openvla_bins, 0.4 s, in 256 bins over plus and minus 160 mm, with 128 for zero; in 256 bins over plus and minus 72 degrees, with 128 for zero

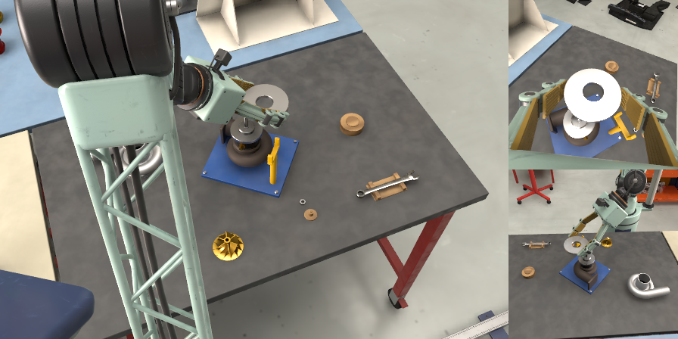R 19 -154 1219, 56 2 83, 65 62 -44, 111. Base. Camera 1123, -2 -57 -82

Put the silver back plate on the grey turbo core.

76 144 115 128 129 130 147 128 128 128
